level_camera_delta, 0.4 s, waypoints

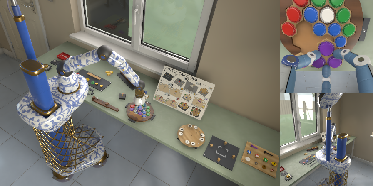R 66 1280 1165, 3 100 -1, 49 -3 -87, 31, tips 0 -22 147, 21 12 147, -21 12 147. Base. Camera 1352, 4 69 73, 100 -6 0

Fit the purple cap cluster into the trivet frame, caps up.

R501525498500502503486t500512495i485491492m515492493 B500500500
